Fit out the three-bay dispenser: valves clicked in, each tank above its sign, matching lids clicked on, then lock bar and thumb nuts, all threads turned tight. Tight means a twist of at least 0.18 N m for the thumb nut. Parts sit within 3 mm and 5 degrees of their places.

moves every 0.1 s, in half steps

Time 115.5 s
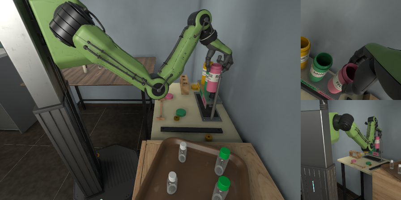C533 R569566407499600502600501497045t515516624i524576626m506575625r490542556e500570384

hold
hold
hold
R500512500t501523495i499488497m500490497r500501500
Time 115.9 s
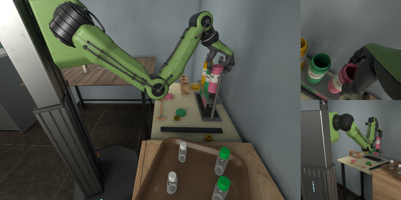C533 R570567407500600502600500496045t515516624i524576626m506575625r490542556e500570384

R500522500500502500500t503537489i498481496m499483495r500501501
R498530499t504546483i497476494m499479493
R498530499m499478492
R498530499500500500500t505546482i497475493m500477492r500500499
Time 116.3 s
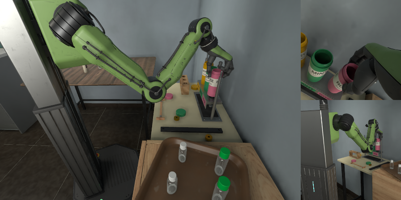C533 R570572407500600503600500495043t515518624i524576625m505575625r490543557e497573383

R498528499
R498532499
R498534499
R498534499
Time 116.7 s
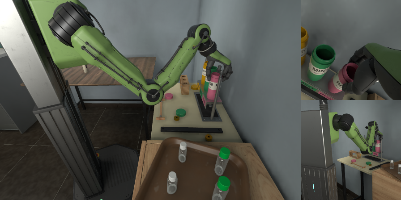C533 R570576407501600503600499495043t515518624i524576625m506575625r490543556e495575382

R496540499
R497540497
hold
hold
